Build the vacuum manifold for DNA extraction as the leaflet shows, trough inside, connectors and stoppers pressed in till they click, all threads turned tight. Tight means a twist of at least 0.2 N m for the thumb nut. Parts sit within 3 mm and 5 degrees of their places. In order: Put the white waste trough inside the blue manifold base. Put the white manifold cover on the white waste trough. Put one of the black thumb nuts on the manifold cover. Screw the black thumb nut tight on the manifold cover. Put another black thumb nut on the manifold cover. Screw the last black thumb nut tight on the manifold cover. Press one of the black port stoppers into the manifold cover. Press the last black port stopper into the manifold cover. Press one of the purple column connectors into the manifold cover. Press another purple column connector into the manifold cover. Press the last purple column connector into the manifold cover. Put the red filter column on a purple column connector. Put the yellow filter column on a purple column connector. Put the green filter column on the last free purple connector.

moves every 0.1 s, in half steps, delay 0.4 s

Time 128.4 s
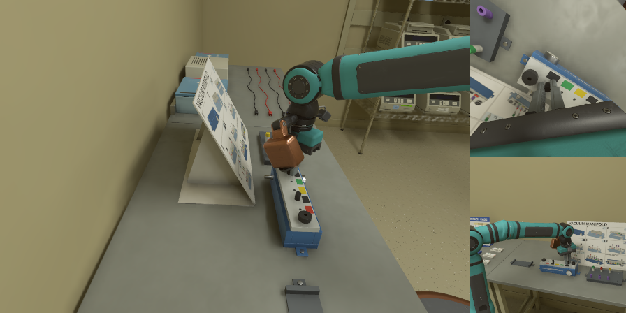C531 R542601399500600500572500430012

R501490498
R501476498
R503454500
R505428503
R507420517
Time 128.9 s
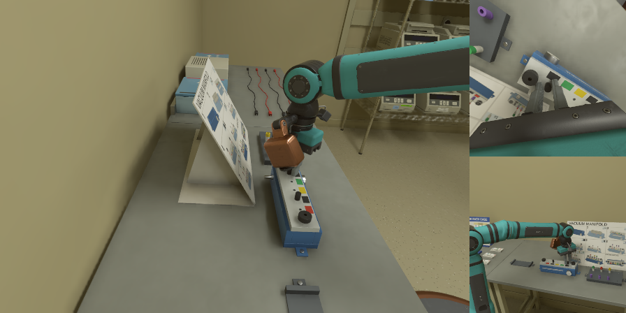C531 R542600399500600500572500430019

R514432539
R521464567500500500508
R529500594
R535526613
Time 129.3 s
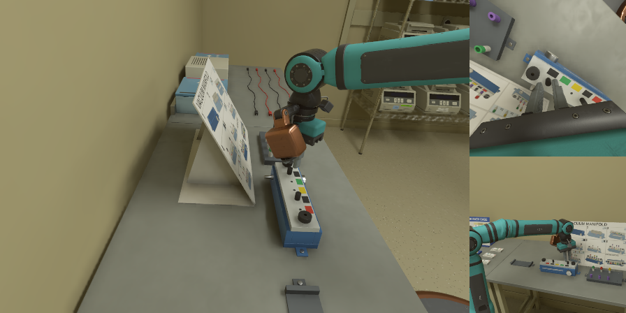C531 R542593399500600500572500430019

R538542623
R538548623
R536552616
R531552595
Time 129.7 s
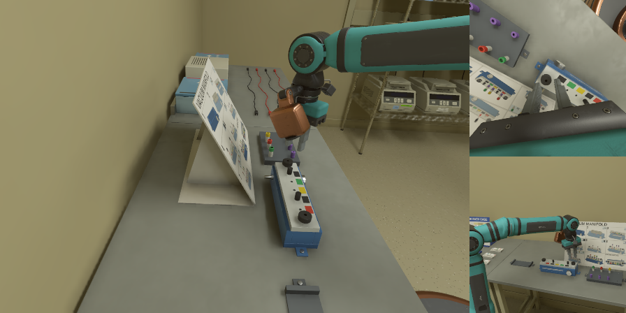C531 R545588411500600500572500430027

R524550571
R516542543
R509530521
R504518508502500501500
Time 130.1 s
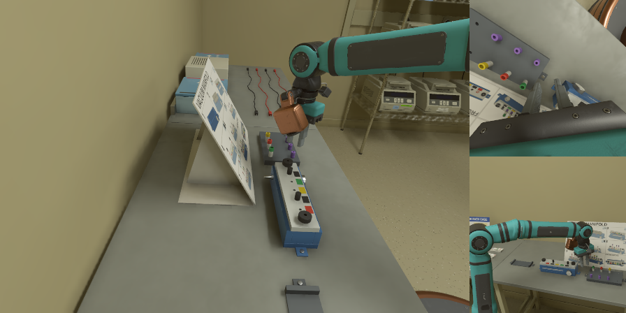C531 R551596431500600499572499430027

hold
hold
hold
hold
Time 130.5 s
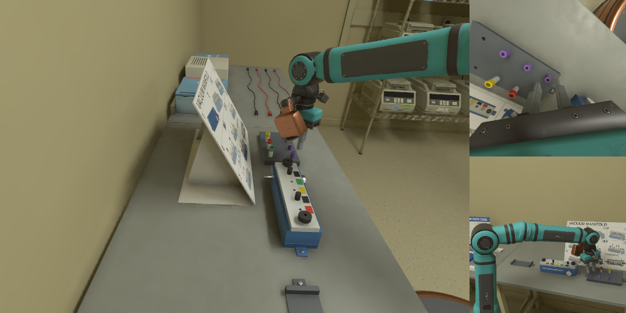C531 R553603438500600500572500430027

R502508497
R502518497
R502530497
R503534500
R503530500
